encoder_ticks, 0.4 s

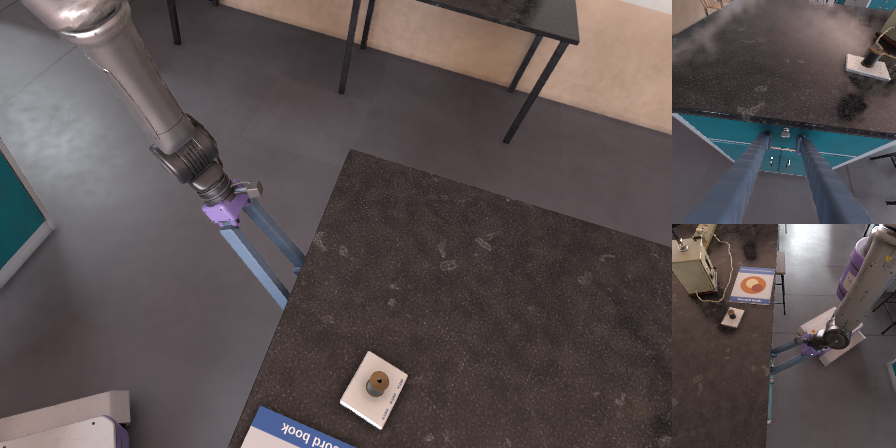R joints -25 54 110 -95 30 -30, 815 140 796, 47 -33 -82, -56 -83 1, 61. Torso joints 215. Camera 633 -315 1703, 28 54 -80, 94 -30 13
1767,2660,3296,966,2385,1701,61,215

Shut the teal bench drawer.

1728,2624,3338,987,2398,1718,62,215
